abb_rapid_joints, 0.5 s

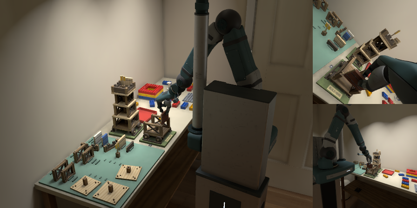R joints -82 16 135 -10 -15, 114 452 162, 16 4 -99, -8 100 2, 0, tips 16 37 125, 17 56 125, 6 45 63. Torso joints 676. Base. Camera -1126 -349 931, 74 51 -44, 55 -83 -3
MoveAbsJ [-82.4,15.6,134.9,-9.8,-15.2], vmax, fine, tool0;
g_MoveTo 0.0;
Set_thumb [15.5,37.1,124.5];
Set_index [16.5,56.1,125.4];
Set_middle [6.4,45.3,62.6];
Set_torso [676.5];
Set_base [0.0,0.0,0.0];

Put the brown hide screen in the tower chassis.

MoveAbsJ [-82.7,17.0,134.7,-11.2,-18.1], vmax, fine, tool0;
Set_thumb [16.3,47.1,121.6];
Set_index [17.9,46.3,121.8];
Set_middle [6.4,45.3,62.4];
Set_base [0.2,0.0,0.0];
